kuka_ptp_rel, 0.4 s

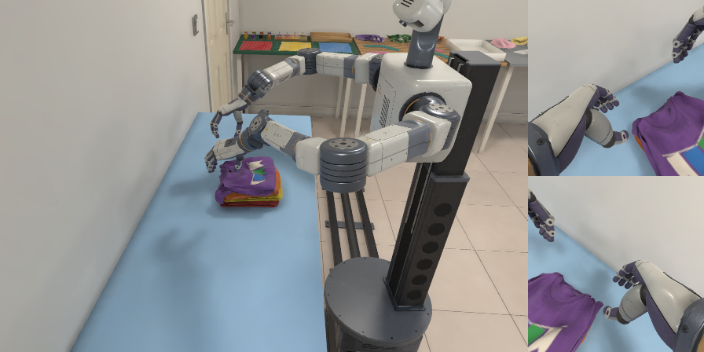R joints 80 50 -84 104 55 -49 58, 629 -145 186, 12 27 -96, 97 17 17, 53, tips 15 13 124, 21 81 125, 4 81 125, -13 81 121, -28 83 109. L joints 94 39 -102 104 49 -48 79, 621 67 185, 13 -26 -96, -97 16 -17, 53, tips 15 -13 124, 21 -81 125, 4 -81 125, -12 -81 121, -28 -84 109. Torso joints 673. Base. Camera 527 1089 816, -2 -84 -55, -100 2 1

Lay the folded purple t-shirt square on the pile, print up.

R: PTP_REL {A1 1.32, A2 6.28, A3 1.04, A4 6.59, A5 0.79, A6 -2.78, A7 -0.10}
R: GRIP(66.1)
R: SET_thumb({thumb_x 0.3, thumb_y -4.1, thumb_z 0.0})
R: SET_index({index_x 0.0, index_y 4.4, index_z 0.0})
R: SET_middle({middle_x 0.0, middle_y 4.3, middle_z 0.0})
R: SET_ring({ring_x 0.0, ring_y 4.4, ring_z 0.0})
R: SET_little({little_x 0.1, little_y 4.5, little_z 0.0})
L: PTP_REL {A1 3.20, A2 5.38, A3 -0.79, A4 6.87, A5 -0.14, A6 -3.20, A7 1.02}
L: GRIP(67.0)
L: SET_thumb({thumb_x -0.1, thumb_y 5.6, thumb_z 0.0})
L: SET_index({index_x 0.1, index_y -5.2, index_z 0.0})
L: SET_middle({middle_x -0.1, middle_y -5.6, middle_z 0.0})
L: SET_ring({ring_x 0.0, ring_y -5.2, ring_z 0.0})
L: SET_little({little_x 0.6, little_y -4.5, little_z 0.0})
SET_torso({t1 -0.9})
